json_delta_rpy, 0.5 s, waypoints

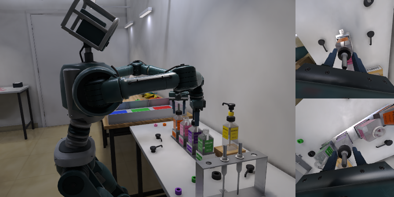R 524 -56 167, -1 0 -100, 30 95 0, 48. L 523 155 168, 1 1 -100, 87 -50 1, 47. Base. Camera 20 -1010 524, 25 94 -21, 96 -27 -4

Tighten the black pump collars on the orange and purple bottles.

{"right": {"position": {"x": 0.0, "y": -0.1, "z": -0.1}, "rotation": {"roll": 0.0, "pitch": 0.0, "yaw": -5.1}, "grip": 0.00}, "left": {"position": {"x": -0.5, "y": 0.2, "z": -0.5}, "rotation": {"roll": 0.0, "pitch": 0.0, "yaw": -5.5}, "grip": 0.25}, "base": {"forward": 0.4, "left": 0.0, "turn_left": 0.0}}
